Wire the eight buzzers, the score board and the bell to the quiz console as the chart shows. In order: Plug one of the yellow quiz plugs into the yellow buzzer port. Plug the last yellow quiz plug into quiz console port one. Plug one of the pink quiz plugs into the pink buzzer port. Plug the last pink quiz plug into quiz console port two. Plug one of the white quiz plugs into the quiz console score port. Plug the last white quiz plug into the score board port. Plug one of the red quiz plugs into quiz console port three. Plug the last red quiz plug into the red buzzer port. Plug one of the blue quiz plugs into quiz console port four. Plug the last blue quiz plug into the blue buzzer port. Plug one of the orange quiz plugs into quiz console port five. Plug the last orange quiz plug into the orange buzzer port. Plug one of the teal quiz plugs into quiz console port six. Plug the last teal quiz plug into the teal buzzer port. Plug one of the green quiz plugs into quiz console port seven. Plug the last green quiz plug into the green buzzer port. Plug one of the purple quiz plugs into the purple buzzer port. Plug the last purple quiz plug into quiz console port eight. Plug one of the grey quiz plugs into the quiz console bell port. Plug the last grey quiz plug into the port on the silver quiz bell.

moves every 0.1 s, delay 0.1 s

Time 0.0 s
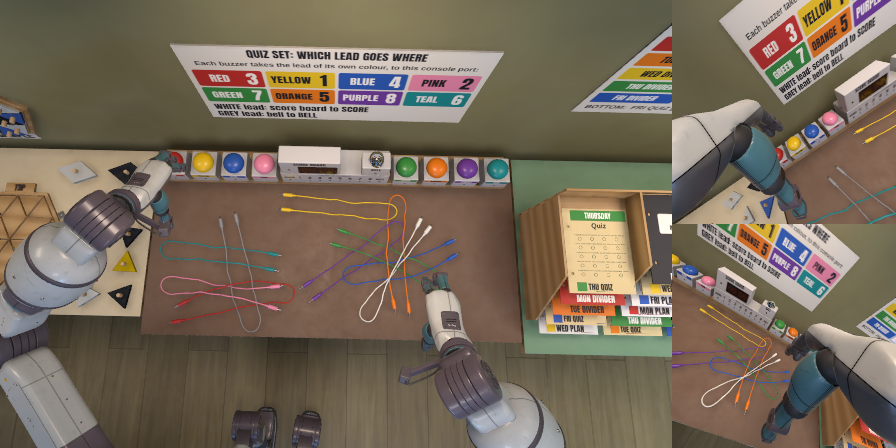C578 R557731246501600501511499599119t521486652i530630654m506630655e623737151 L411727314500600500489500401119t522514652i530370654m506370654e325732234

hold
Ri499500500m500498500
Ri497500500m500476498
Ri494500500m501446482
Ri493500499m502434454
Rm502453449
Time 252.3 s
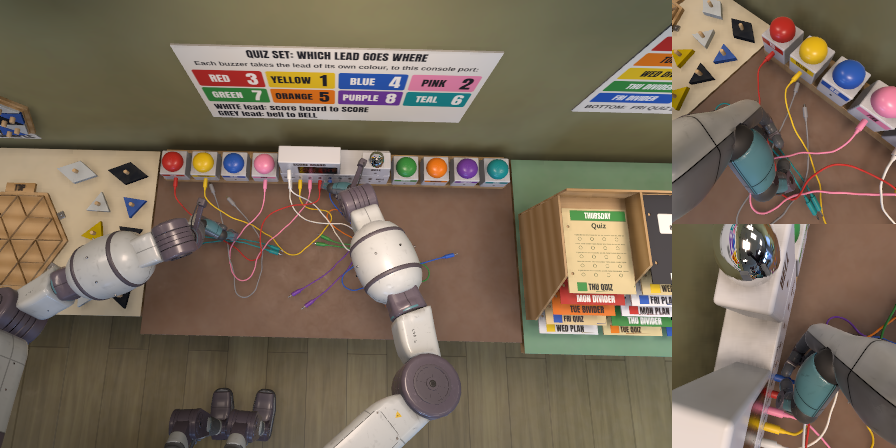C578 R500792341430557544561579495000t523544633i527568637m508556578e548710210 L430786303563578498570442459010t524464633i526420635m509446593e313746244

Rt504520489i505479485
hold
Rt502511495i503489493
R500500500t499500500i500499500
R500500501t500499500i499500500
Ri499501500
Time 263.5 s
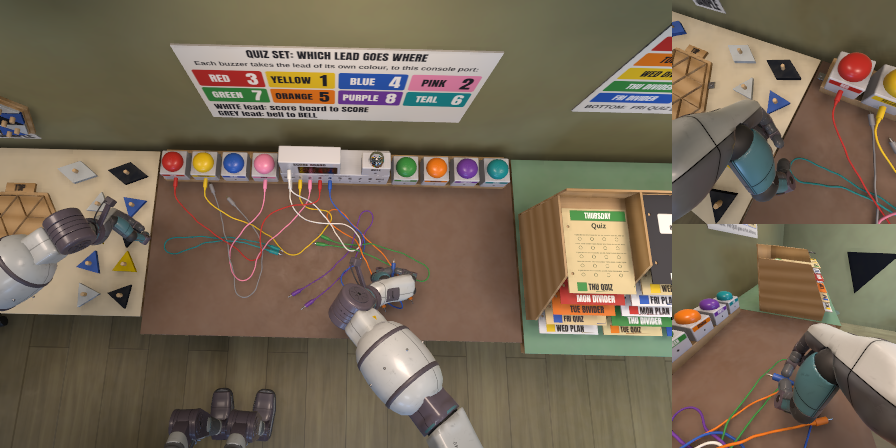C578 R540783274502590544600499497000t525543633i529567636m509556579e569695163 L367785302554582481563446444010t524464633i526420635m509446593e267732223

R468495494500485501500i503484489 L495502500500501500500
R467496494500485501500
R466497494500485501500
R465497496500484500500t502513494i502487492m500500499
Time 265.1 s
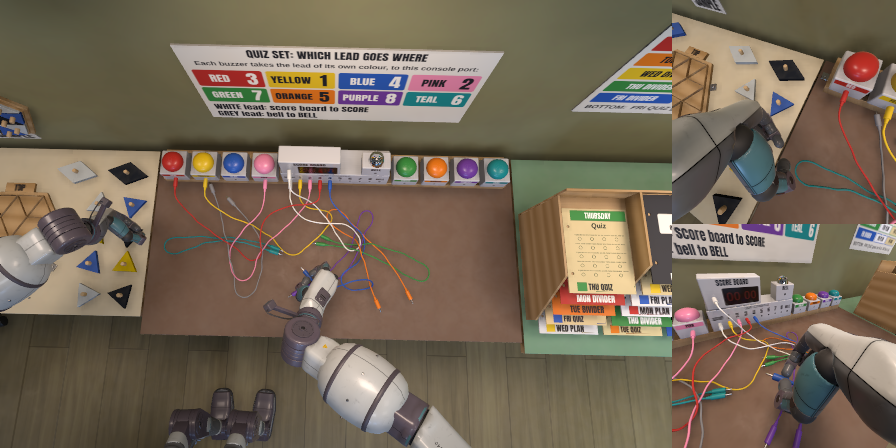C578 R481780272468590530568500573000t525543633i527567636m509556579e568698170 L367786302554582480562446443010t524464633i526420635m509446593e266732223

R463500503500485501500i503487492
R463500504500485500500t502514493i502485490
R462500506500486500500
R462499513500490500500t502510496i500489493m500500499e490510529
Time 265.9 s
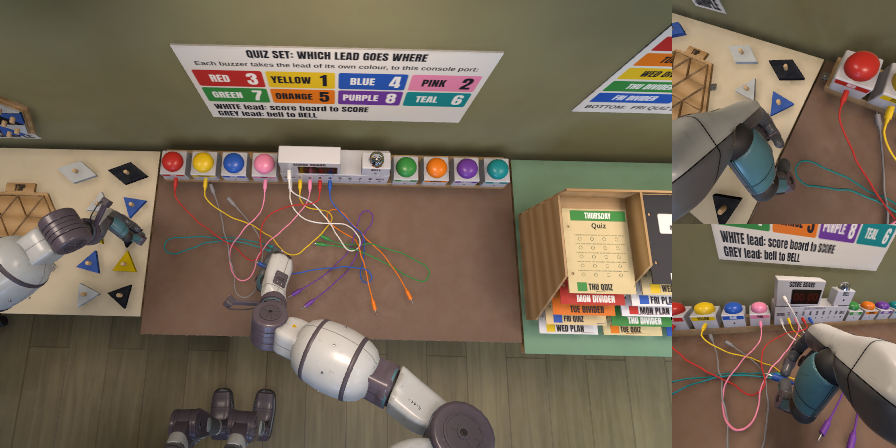C578 R451780284462590522550500587000t525543633i528567636m509556578e559707193 L367786302554582480562446443010t524464633i526420635m509446593e266732223

R469499531501504500500
R469500531500505500500i502490494
R470500532500504499500t502512495i502488493e471512542
R470500532500504499500t503514494i503486491e470510540
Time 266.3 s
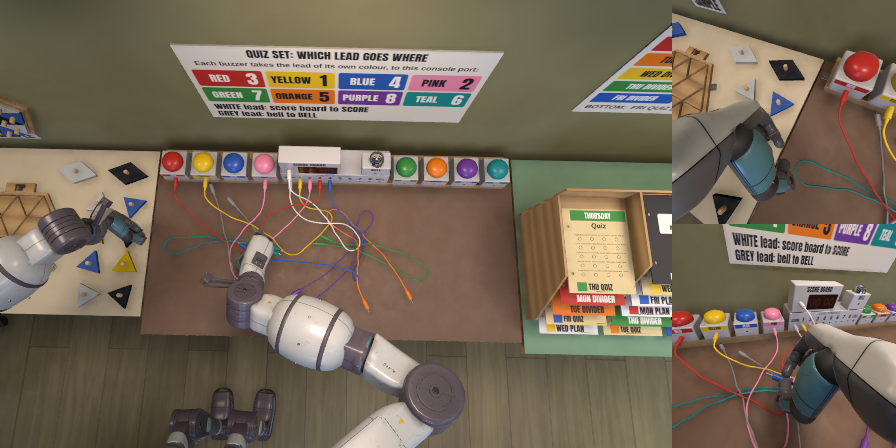C578 R440780295463590524554500584000t525543633i527567636m509556579e548713209 L367786302553582480562446443010t524464633i526420635m509446593e266732223

R471500532500505500500t503512495i503488493e469510537
R473500531498508502500t502510495i502489493e469510535
R477502529495511504500t502512494i501487491e470509531
R485504523493513506500t502514493i501485490e476508523
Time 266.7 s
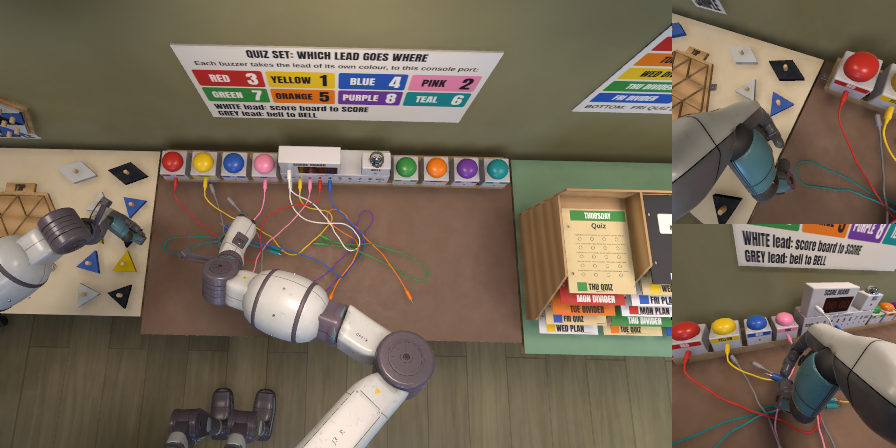C578 R430781307463590524562505578000t526543634i530567637m509556579e535717223 L367786302553582480562446443010t524464633i526420635m509446593e266732223

R493504518492514508500t502516492i501483488e483506514
R500506511491514510500t503519490i498481486e490506507
R502504509491514511500t504520489i502479485
R503504508491515511500
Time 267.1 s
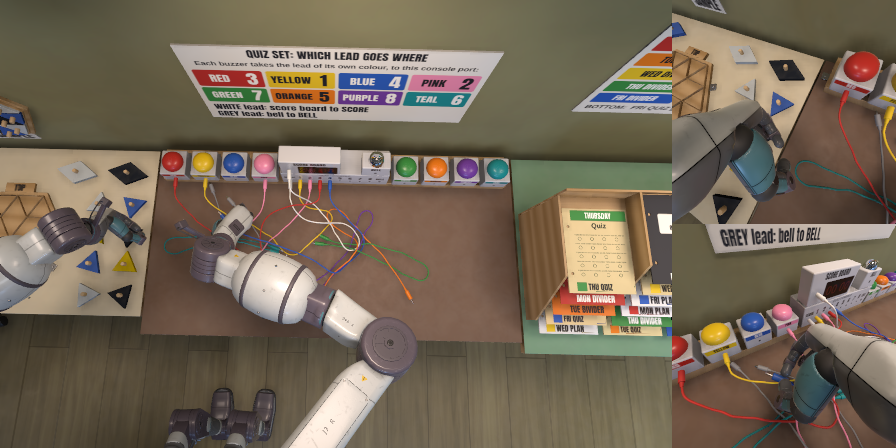C578 R428783313456587521574523563000t525543634i528567636m509556579e530719227 L367786302554582480562446443010t524464633i526420635m509446593e266732223

R502503508491515511500i504480486
R501502506492514512500t505521488
R502501505493514512500t504519490i504482488
R503499503494514513500t504521488i504481486e502504496
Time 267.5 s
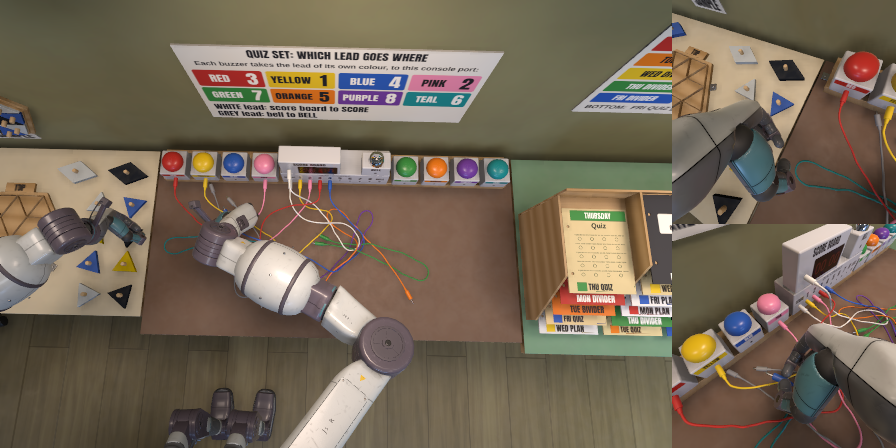C578 R428783316444580521580544541000t525543634i527567636m509556579e529723227 L367786302554582480562446443010t524464633i526420635m509446593e266732223

R503498503494514513500t504519489i504482487
R502498502495514513500t504520489i504481487
R501499503496514513500t504516491i503484489m500500499
R501504506497512512500t503512493i502488492
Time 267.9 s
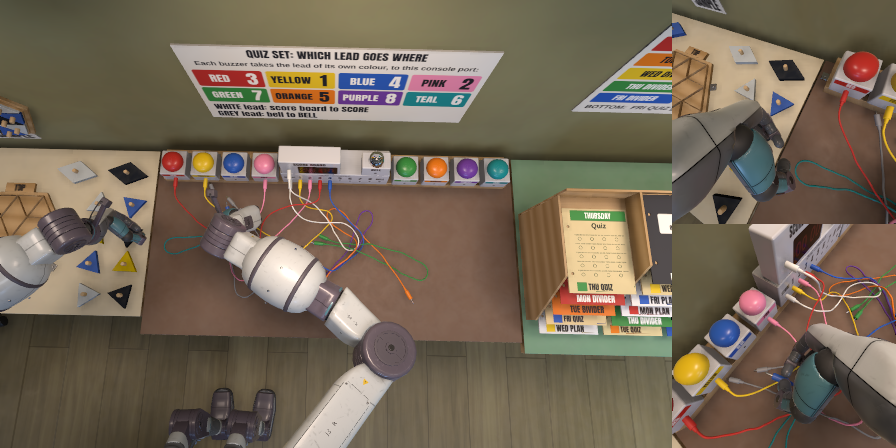C578 R429782317436572527577559524000t525543634i528567636m509556578e530725224 L367786302554582480562446443010t524464633i526420635m509446593e266732223

R502511509497510511500t503510495i502490494
R502516511498507507500t502512494i502489493
R501518511499505504500t502511495i502490494e495507500
R500511508t502510495
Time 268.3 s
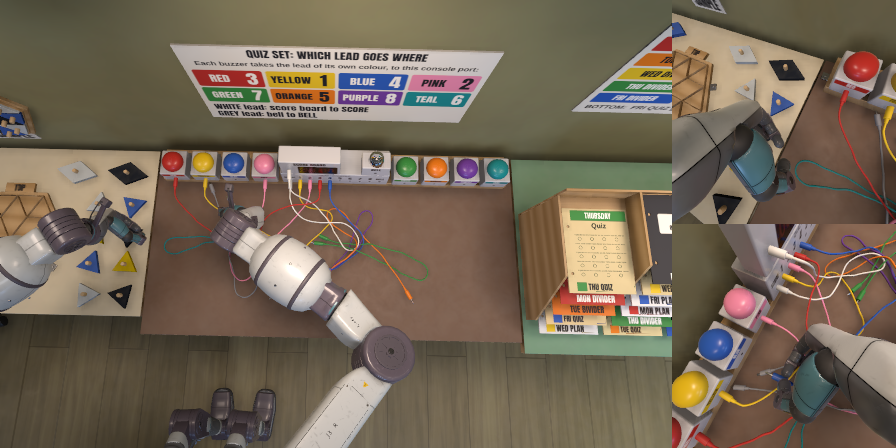C578 R429788322432565532572569513000t526542634i527567636m509556578e529729223 L367786302554582480562446443010t524464633i526420635m509446593e266732223

R500505503m500500501
Rt502512494i502489493
Rt502510495i502491494
hold
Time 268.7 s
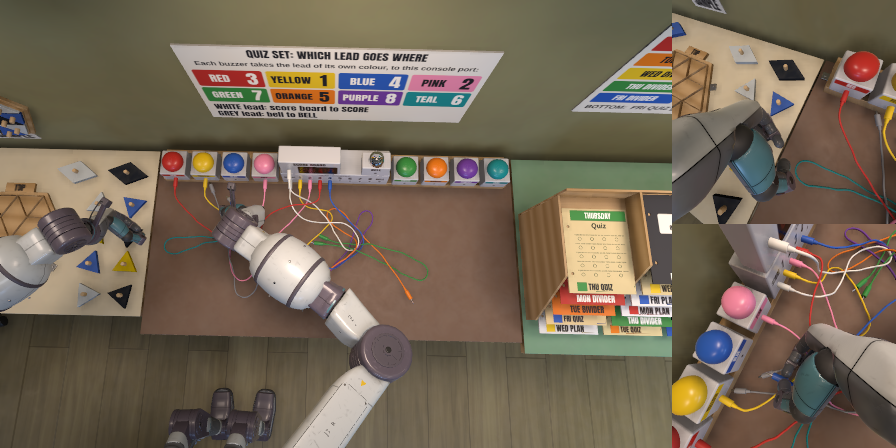C578 R429789322432565532572569513000t526542634i527567636m509556579e529729223 L367786302554582480562446443010t524464633i526420635m509446593e266732223

R500499502500501499500
R499498505498502496500
R498499509496504493500
R498504515495505490500t502511495i502489494
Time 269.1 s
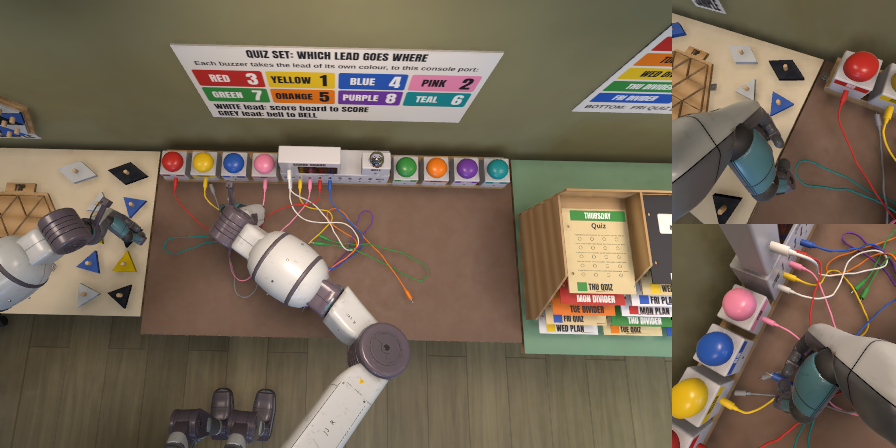C578 R429789324436569533575565509000t526542634i528567636m509556579e526729226 L367785302554582480562446443010t524464633i526420635m509446593e266732223

R498510518495505491500t502513494i502488493
R498515517t503515492i503486491
R500512512
R501507505t502513494i502488493m500500499
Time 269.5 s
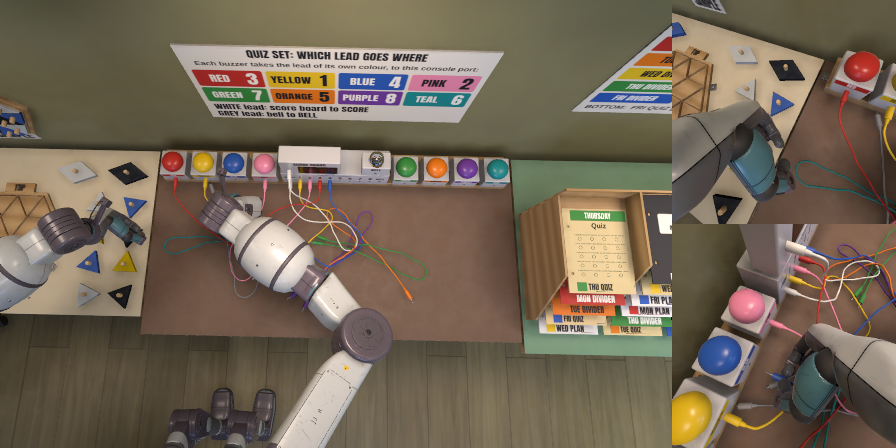C578 R429794330443576532580560503000t526543634i528567636m509556579e518730232 L367786302554582480562446443010t524464633i526420635m509446593e266732223

Rt502510495i502490494
hold
hold
Rm500500501
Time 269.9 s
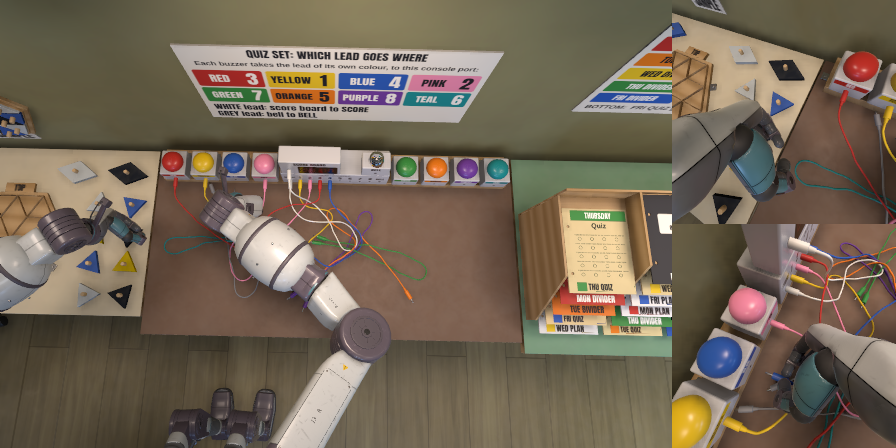C578 R429794330443575532580560503000t526543634i528567636m509556578e518730232 L367786302554582480562446443010t524464633i526420635m509446593e266732223

hold
hold
R499499507498502499500
R499499514497503498500e488495513
R498498516t501511495e488494512
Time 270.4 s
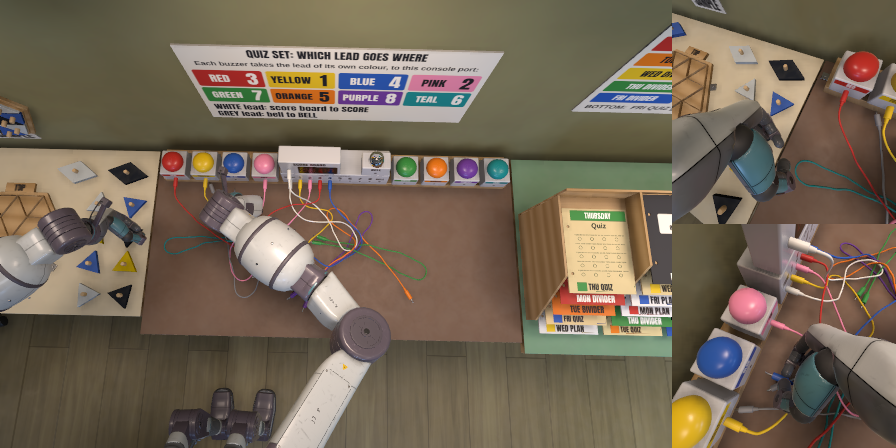C578 R429794332444576532581559501000t526543634i528567636m509556579e515729235 L367785302554582480562446443010t524464633i526420635m509446593e266732223

R500500511t501510495
R500499508
R502500506
R501500505
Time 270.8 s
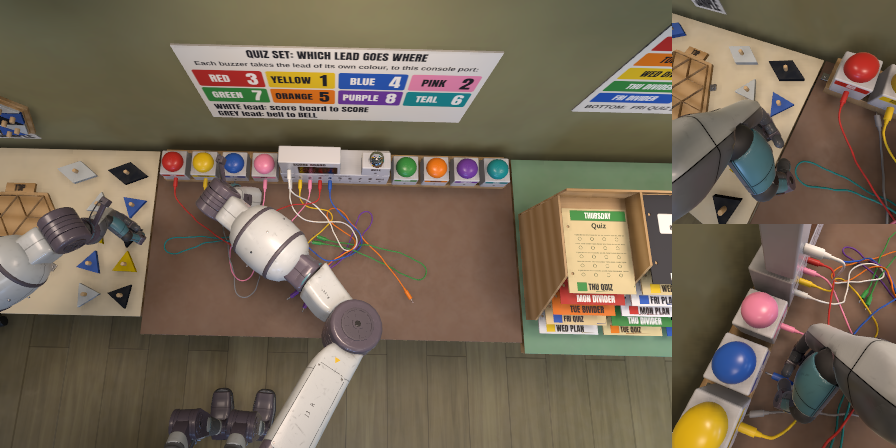C578 R428794336445577531581558499000t526543634i528567636m509556579e513728237 L367786302554582480562446443010t524464633i526420635m509446593e266732223

R500500506
R499501505
R500500505
Rt502511495i502488493
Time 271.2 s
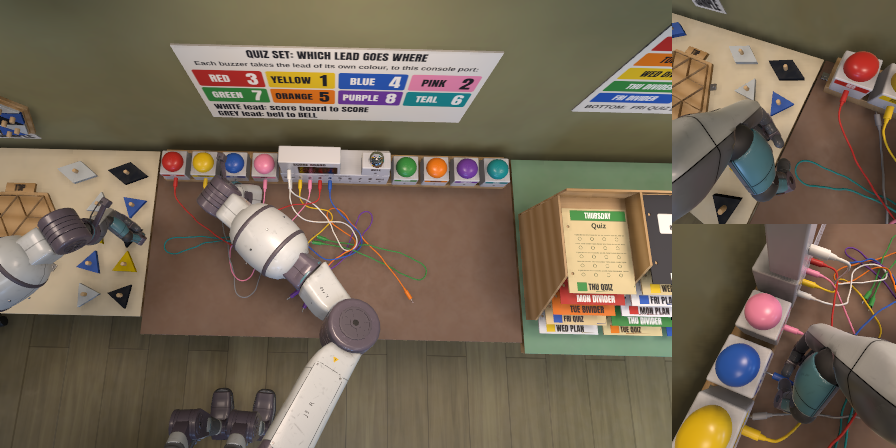C578 R429794338445577531581558500000t525543633i527568636m509556579e512728237 L367785302554582480562446443010t524464633i526420635m509446593e266732223

Rt503513494i503486492
Rt503515492i503485490
Rt504517491i504483489
Rt504519490i504481487
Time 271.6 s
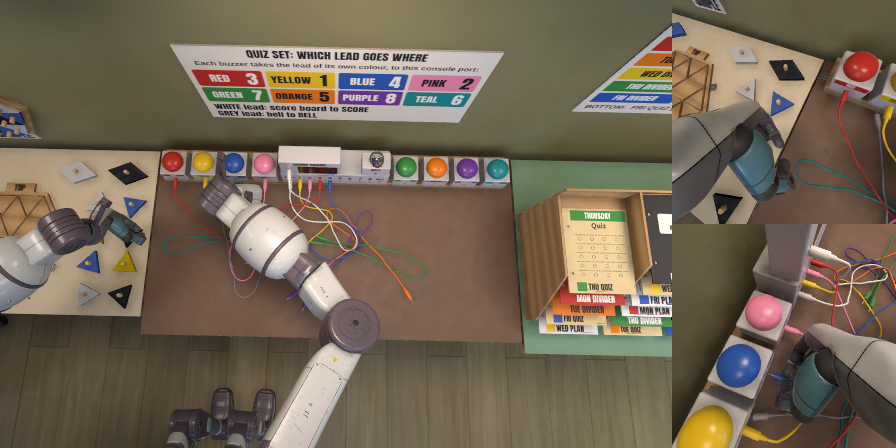C578 R429794338445577531581558499000t525543633i528568636m509556579e512728237 L367785302554582480562446443010t524464633i526420635m509446593e266732223

Rt504520489i504480486
hold
hold
hold
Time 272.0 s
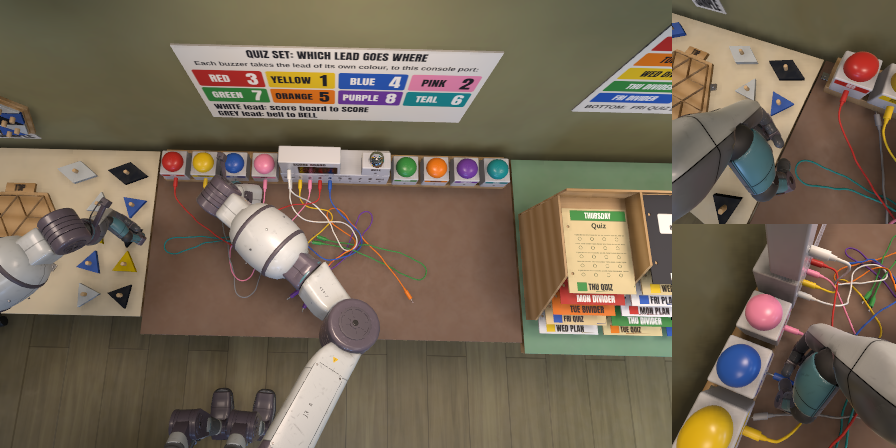C578 R429794338445577532581558500000t525543633i527568636m509556579e512728237 L367785302554582480562446443010t524464633i526420635m509446593e266732223

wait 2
R500500498t504517492i504483489
R500500494t504514493i503485490
R500501490t503513494i503486491
R499500489t502509496i502490494m500500499
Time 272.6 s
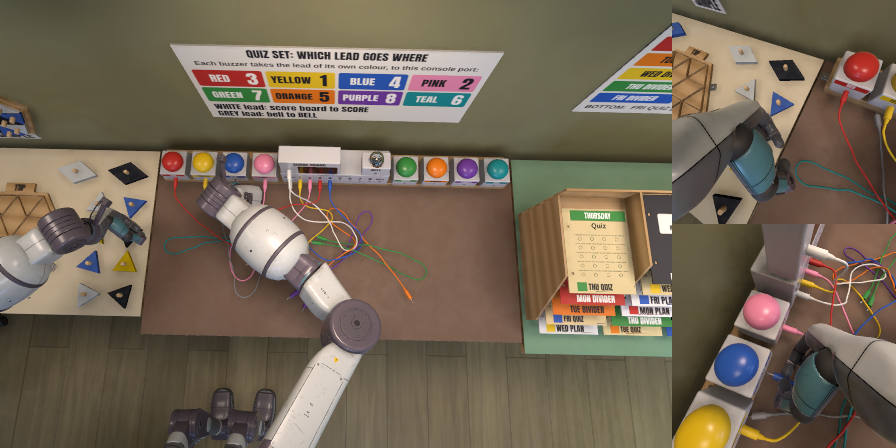C578 R429794336445577532581558500000t526543633i528567636m509556579e513729236 L367786302554582480562446443010t524464633i526420635m509446593e266732223

R500499492t501505498i500494496
Rt501504498
Ri501495497
hold
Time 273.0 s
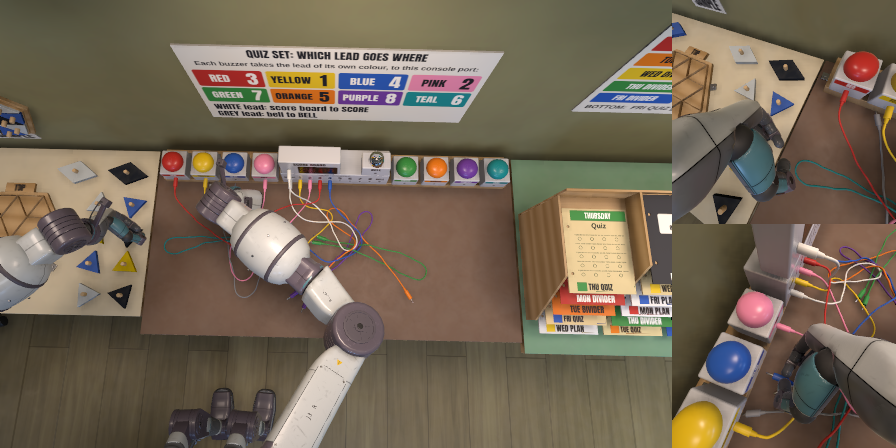C578 R429794334445577532581558500000t526543633i527567636m509556578e514729236 L367786302554582480562446443010t524464633i526420635m509446593e266732223

Rm500500501
hold
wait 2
R499497492
R499493483e511496495
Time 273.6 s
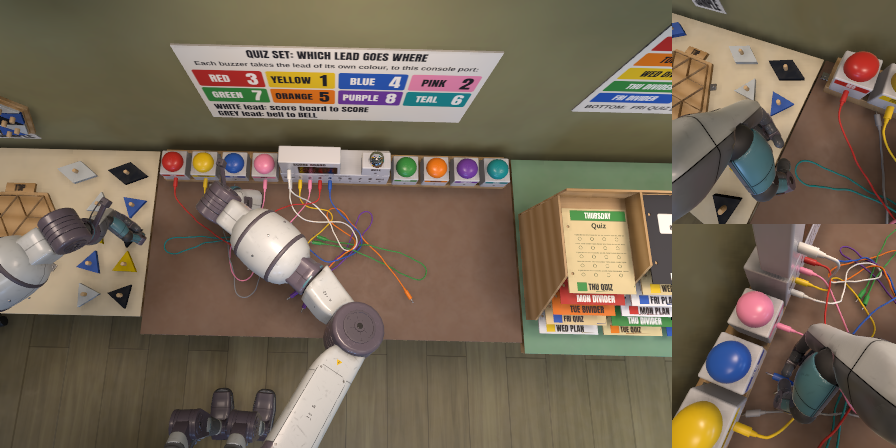C578 R428793333445577531581558500000t526543633i527567636m509556579e515729235 L367786302554582480562446443010t524464633i526420635m509446593e266732223

R499490475e515495492
R499488471500500501500i501494497e517496489
R499486470501498502500t500506497i501493496
R500485473502497504500t501507497
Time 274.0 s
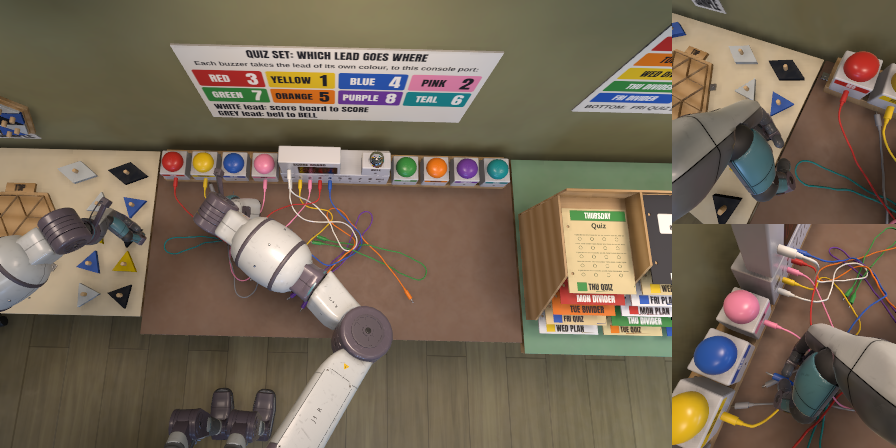C578 R428789324444577532581559500000t526543633i527567636m509556579e521727231 L367785302554582480562446443010t524464633i526420635m509446593e266732223

R501492487504495507500t501508497i502492495
R502500503505494509500t501509496i502491494
R503506510505494509500
R502507509504495507500i502490494
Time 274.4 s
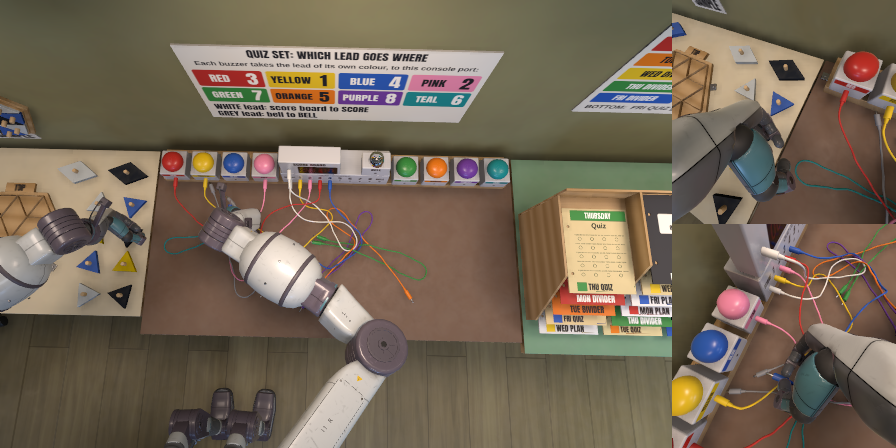C578 R428787320436569532575566509000t526543633i528567636m509556579e528729225 L367786302554582480562446443010t524464633i526420635m509446593e266732223

hold
R501501502t501508497i501492495
Rt500505498i500494497
Rt500504498i500495497 L500500500
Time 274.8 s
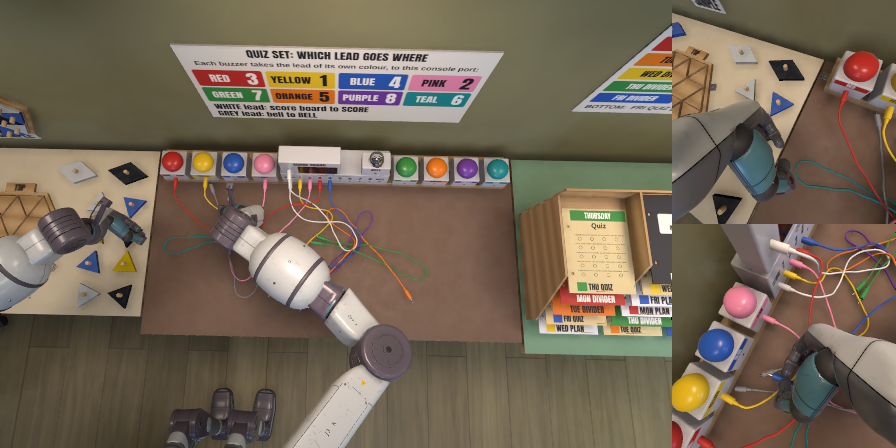C578 R428788322431565532572569513000t526543634i527567636m509556579e529730223 L367786302554582480562446443010t524464633i526420635m509446593e266732223

hold
Ri501495497
hold
hold
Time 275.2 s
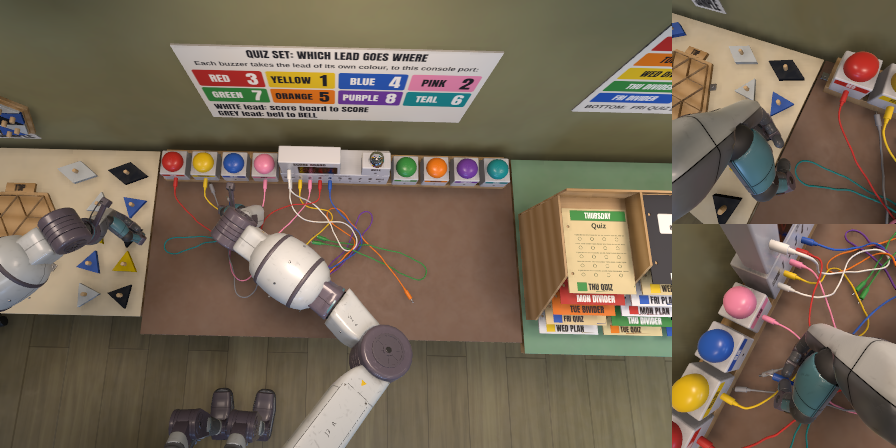C578 R428788322431565532572569513000t525542633i527567636m509556579e529730223 L367786302554582480562446443010t524464633i526420635m509446593e266732223

hold
hold
hold
hold
